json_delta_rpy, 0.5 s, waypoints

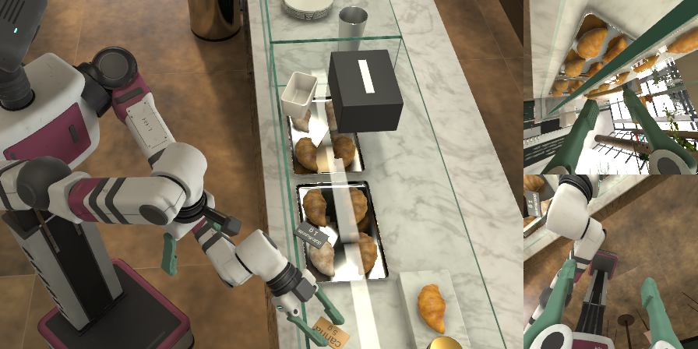R 526 9 1331, 0 0 -100, 0 -100 0, 100. L 756 127 1119, 82 5 -57, -6 100 0, 40. Camera 968 -319 2220, -40 47 -79, 75 66 0

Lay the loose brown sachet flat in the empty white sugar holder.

{"right": {"position": {"x": 1.2, "y": -0.1, "z": -0.4}, "rotation": {"roll": 0.0, "pitch": 0.1, "yaw": 0.0}}, "left": {"position": {"x": -45.6, "y": 162.8, "z": 36.8}, "rotation": {"roll": 1.8, "pitch": 5.2, "yaw": 32.7}, "grip": 0.35}}
